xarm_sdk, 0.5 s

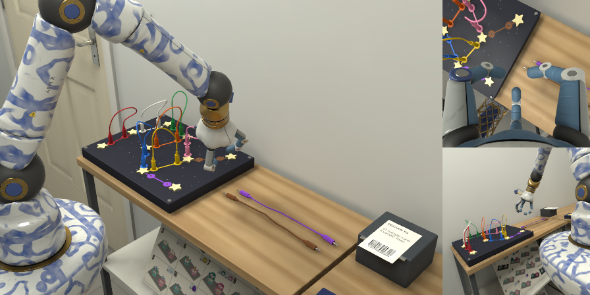R 515 -71 126, 34 34 -88, 3 -93 -36, 40, tips 0 -28 133, 24 14 133, -24 14 132. Base. Camera -247 -901 788, 59 63 -50, 72 -69 -2
arm.set_servo_cartesian([515.3, -70.7, 126.3, -157.8, -19.0, -5.9])
arm.set_gripper_position(237)
arm.move_thumb(0.0, -27.8, 132.5)
arm.move_index(24.2, 14.2, 132.7)
arm.move_middle(-23.9, 13.9, 132.4)
base.move(0.0, 0.0, 0.0)

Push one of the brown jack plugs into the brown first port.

arm.set_servo_cartesian([533.2, -113.7, 36.6, -144.6, -0.8, -29.9])
arm.set_gripper_position(239)
arm.move_thumb(0.0, -27.2, 132.4)
arm.move_index(25.1, 15.0, 132.9)
arm.move_middle(-24.0, 13.9, 132.4)
base.move(0.1, 0.1, 0.0)
